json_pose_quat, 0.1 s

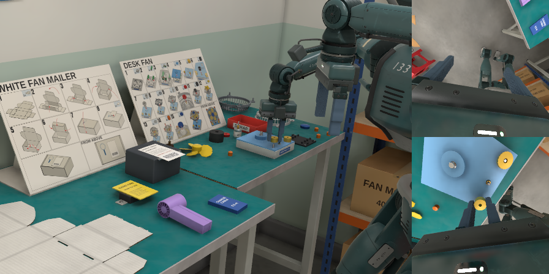R 300 -434 66, -1 0 -100, -100 -2 1, 24. L 329 256 345, 0 0 -100, 0 -100 0, 110. Base. Camera 639 1371 679, -6 -94 -33, -100 4 8
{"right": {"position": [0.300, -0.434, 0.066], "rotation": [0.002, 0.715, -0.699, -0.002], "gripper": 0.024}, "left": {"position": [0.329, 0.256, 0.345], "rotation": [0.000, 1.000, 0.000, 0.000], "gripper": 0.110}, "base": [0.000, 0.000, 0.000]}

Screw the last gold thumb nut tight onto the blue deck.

{"right": {"position": [0.300, -0.430, 0.065], "gripper": 0.000}}
